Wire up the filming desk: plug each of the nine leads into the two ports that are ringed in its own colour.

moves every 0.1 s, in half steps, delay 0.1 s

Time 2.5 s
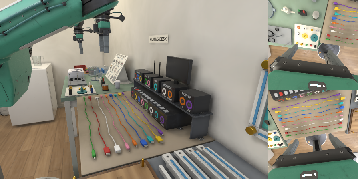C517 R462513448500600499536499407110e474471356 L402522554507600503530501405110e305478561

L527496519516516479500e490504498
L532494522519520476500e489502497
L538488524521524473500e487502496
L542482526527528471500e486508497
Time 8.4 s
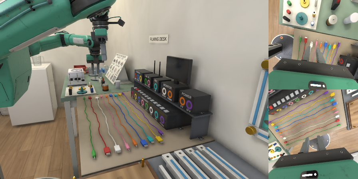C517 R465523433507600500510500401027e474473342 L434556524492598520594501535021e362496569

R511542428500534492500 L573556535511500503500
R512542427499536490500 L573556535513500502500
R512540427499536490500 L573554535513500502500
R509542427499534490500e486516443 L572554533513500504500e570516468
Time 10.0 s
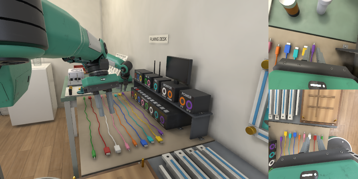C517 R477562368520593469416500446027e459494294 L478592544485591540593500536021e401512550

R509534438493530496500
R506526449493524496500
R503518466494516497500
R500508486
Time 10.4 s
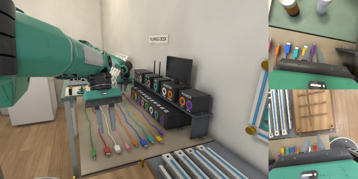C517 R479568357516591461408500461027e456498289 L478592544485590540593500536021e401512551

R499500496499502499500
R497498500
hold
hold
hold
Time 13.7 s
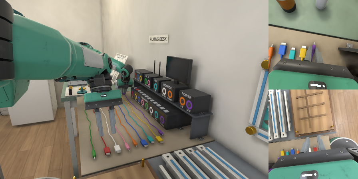C517 R479569356516590460407500463027e455498288 L479599544485590540594500534012e403515549

hold
L493488499500504500500
L483472494500510500500
L479458490500518500500
L476450487500526500500
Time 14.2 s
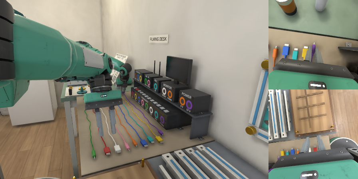C517 R479569356516590460407500463027e455498288 L477595544488590541596500529012e401514551

L479452484500532500500
L485458481500536500500
L487464481500536500500
L489466483500536500500
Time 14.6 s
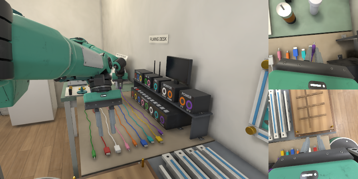C517 R479569356516590460407500463027e455498288 L473585540498590543600500504012e394507556

L490466479499536501500
L492466472499536501500
L500470458500536500500
L509476441500536500500
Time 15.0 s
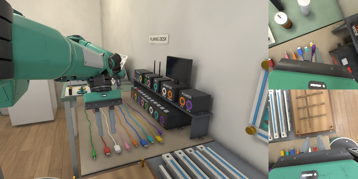C517 R479569356516590460407500463027e455498288 L471578535510591541597500477012e389503558

L518484421500532500500
L526490407499528499500e547490468
L532496401500526500500
L534498400500524500500
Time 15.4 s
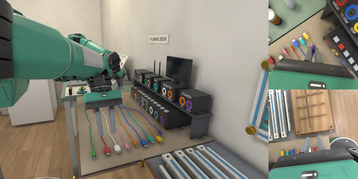C517 R479569356516590460407500463027e456498288 L476576517519591538589500455012e395500555

L534502400499520499500
L535502401499520499500
L535502401500520500500
L535502401500520500500
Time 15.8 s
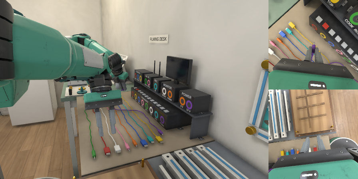C517 R479569356516590460407500463027e456498288 L484576495525591534581500441012e408501544

L534500403499520499500
L534500403499520499500
L534500403500522500500
L532502401500522500500
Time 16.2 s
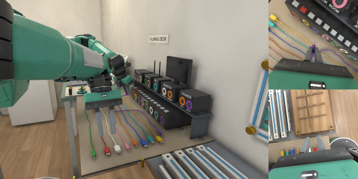C517 R479569356516590460407500463027e456498288 L492577473530591530571500429012e419502531

L534502403499520499500
L534500403499520499500
L534500403499520499500
L534500403499520499500
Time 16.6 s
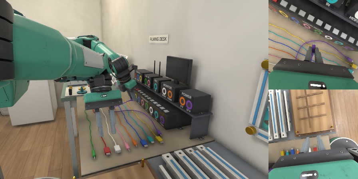C517 R479569356516590460407500463027e456498288 L500578451534591525559500419012e429504515

L535504404500520500500
L538508404500520500500
L543518410500520497500
L549528418500520497500
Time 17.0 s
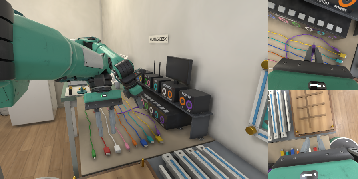C517 R479569356516590460407500463027e456498288 L509579430537591520546500411012e435507497

L554538438499516499500
L554542464499512499500
L547538488
L535528505
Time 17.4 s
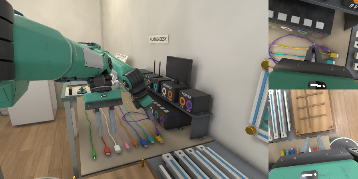C517 R479569356516590460407500463027e456498288 L520588418539591515536500407012e438515479

L521516510
hold
hold
hold
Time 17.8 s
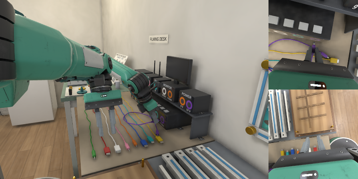C517 R479569356516590460407500463027e456498289 L525591418539591515536500407012e438519475

hold
L497498503500502500500
L497496503
L497496503500500500500
hold
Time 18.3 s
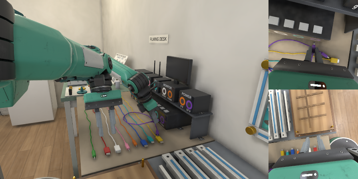C517 R479569356516590460407500463027e456498288 L525591419540591515535500406012e438519475

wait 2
L500498500501502499500
L504498501501504499500
L506498503
L507498504
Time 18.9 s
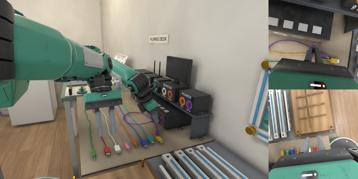C517 R479569356516590460407500463027e456498288 L526591419540590515534501406012e438519474

L507498504499500499500
L508498506
L508498506
L508498506
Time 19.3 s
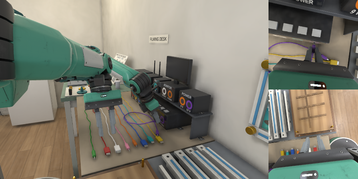C517 R479569356516590460407500463027e456498288 L528591419540590514534500406012e438520474

L511498506
L514498509
L517498509
L515498507
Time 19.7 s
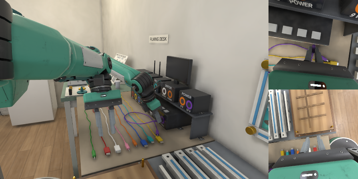C517 R479569356516590460407500463027e456498289 L529591420539591514534500406012e438520472

L518498510
L523498512
L528500514
L501500501500500500500
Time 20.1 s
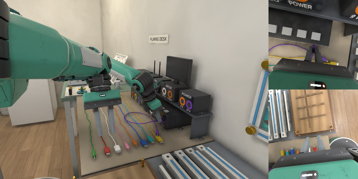C517 R478568356516590460407500463027e456498289 L529591420538591514534500406012e438521470

L501500501501500496500
hold
hold
L503500503
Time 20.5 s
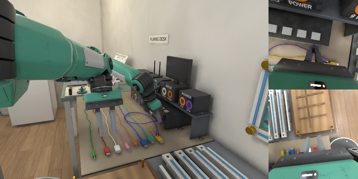C517 R479569356516590460407500463027e456498289 L529591420539591515534501406012e438520471

hold
L503500503499500496500
hold
L500498503
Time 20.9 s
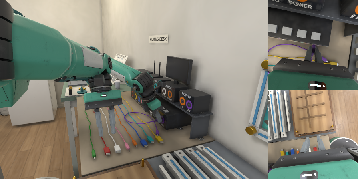C517 R479569356516590460407500463027e456498289 L529591420539591515534501406012e438520471

hold
hold
hold
L496498501500500500500
hold
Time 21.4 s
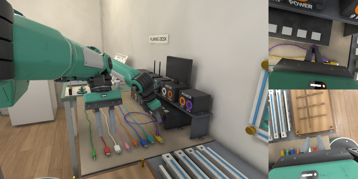C517 R479569356516590460407500463027e456498288 L529591420540591515534500406012e438520472

hold
hold
L496498501500500500511
hold
hold
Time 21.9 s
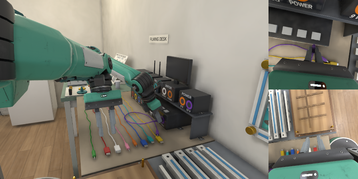C517 R479569356516590460407500463027e456498288 L529591420540591515534500406013e438520472

hold
L494490500500498500500
L487474498499494499500
L473462507499488499500
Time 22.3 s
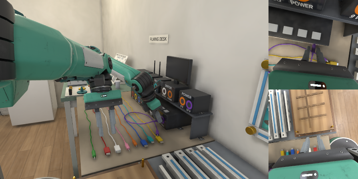C517 R479569356516590460407500463027e456498288 L529590420540591515535500406023e438520472

L450460529500480500500
L433466552500474500500
L423476567500472500500
L420486576500472500500
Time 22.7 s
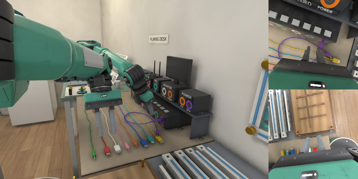C517 R479569356516590460407500463027e456498289 L518583427538590521549499413023e438512483

L420490576500470500500
R503500506 L420490576500470500500
R515506516 L419492577500470503500
R534512531 L420492578500470503500
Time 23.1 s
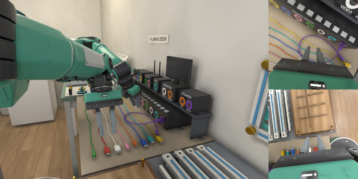C517 R480569357516590460407500463027e456498289 L501581443533590528567499426023e434507502

R555518547 L420492578501470501500
R570524557 L420492578501470501500
R576528563e552502575 L419492577499470501500
R579528566e550502583 L419492577499470501500
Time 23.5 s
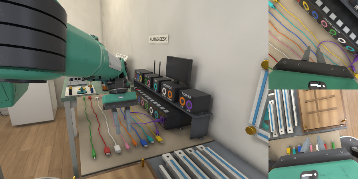C517 R493574367515590460407500463027e465498300 L484579460526590535582499442023e427504518

R579526566e546508584 L419494577501470501500
R577528564e540514581 L419496577501470501500
R579528563e536518582 L419498577501468501500
R577530564e532520584 L419498577499468501500
